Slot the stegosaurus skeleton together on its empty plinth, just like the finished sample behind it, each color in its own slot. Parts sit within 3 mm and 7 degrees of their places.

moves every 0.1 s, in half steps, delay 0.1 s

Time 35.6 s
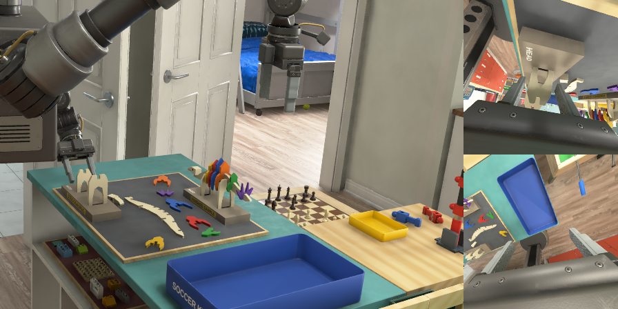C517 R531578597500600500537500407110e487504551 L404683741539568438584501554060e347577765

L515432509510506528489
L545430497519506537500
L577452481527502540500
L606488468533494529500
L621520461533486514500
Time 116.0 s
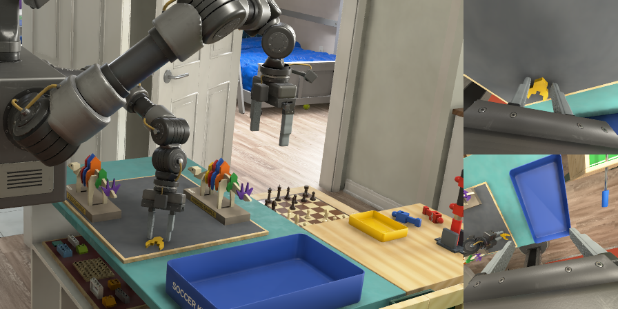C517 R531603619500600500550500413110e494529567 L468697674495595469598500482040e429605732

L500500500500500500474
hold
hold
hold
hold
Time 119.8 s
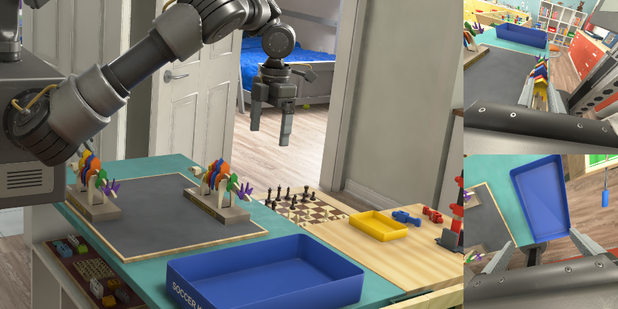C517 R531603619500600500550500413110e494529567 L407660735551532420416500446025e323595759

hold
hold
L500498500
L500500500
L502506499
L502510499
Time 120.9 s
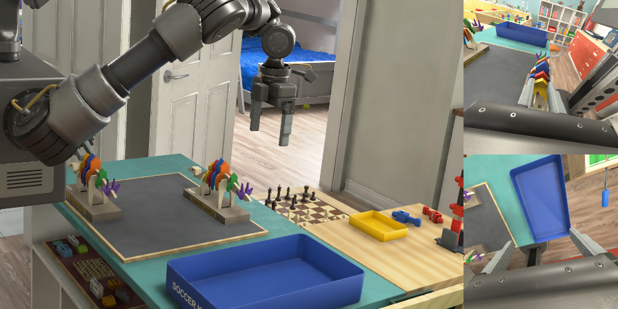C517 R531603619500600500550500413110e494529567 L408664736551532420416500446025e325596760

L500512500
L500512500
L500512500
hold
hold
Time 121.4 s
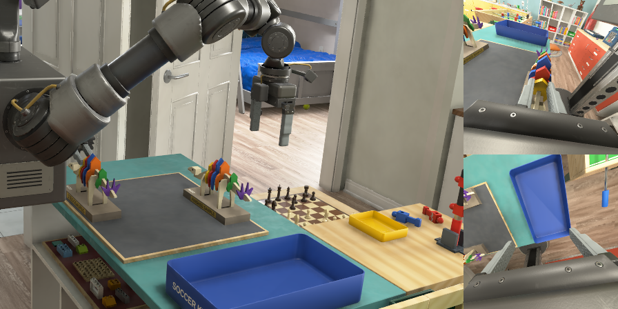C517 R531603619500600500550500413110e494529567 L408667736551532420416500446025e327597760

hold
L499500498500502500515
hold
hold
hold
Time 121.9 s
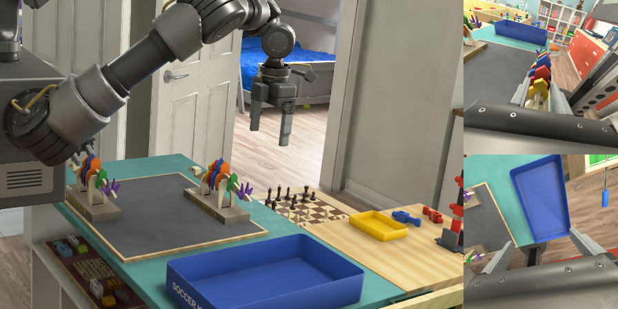C517 R531603619500600500550500413110e494529567 L407667735551532420415500447040e327597760

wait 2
L500494504
L500482511500500500540
L512454527500500500540
L525424541497502499540
L532398551497502499540
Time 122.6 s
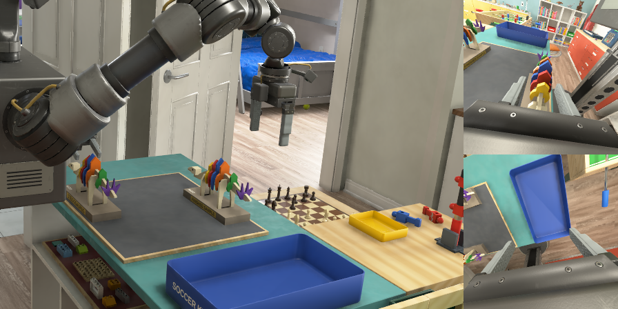C517 R530603619500600500550500413110e494529567 L410658741550532420415500447073e327595760

L532382551500502500537
L527378549
L521378546500498500500
L513408534500498500500
L508440523
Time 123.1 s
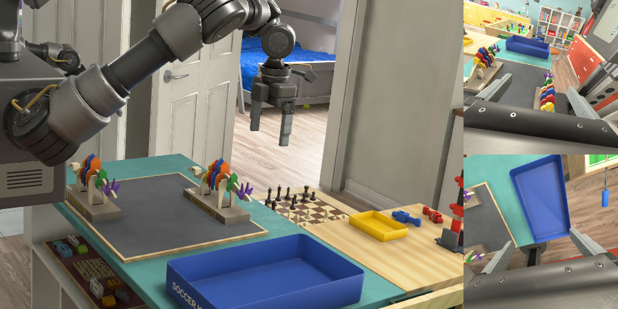C517 R531603619500600500550500413110e494529567 L416629753551532420416500446110e330587761

L505472511500500500500
L502492505
hold
hold
L499500498
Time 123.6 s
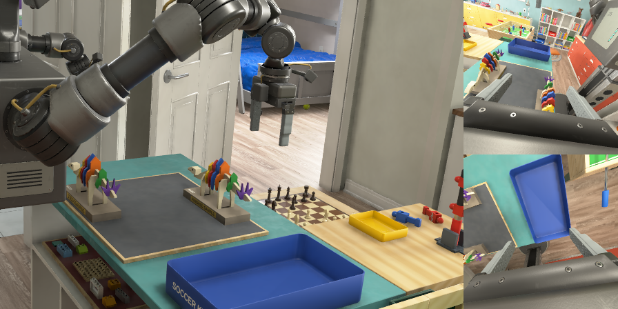C517 R531603619500600500550500413110e494529567 L416626754551532420416500446110e332586762

hold
hold
hold
hold
hold
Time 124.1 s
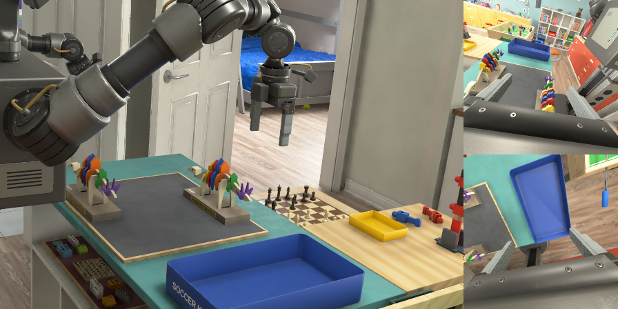C517 R531603619500600500550500413110e494529567 L416626754551532420416500446110e332586762

hold
hold
hold
hold
hold
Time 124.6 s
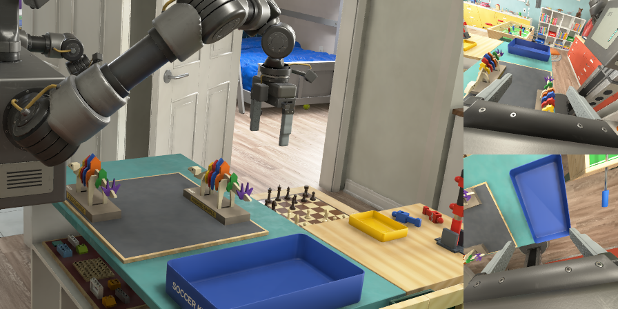C517 R531603619500600500550500413110e494529567 L416626754551532420416500446110e332586762

done
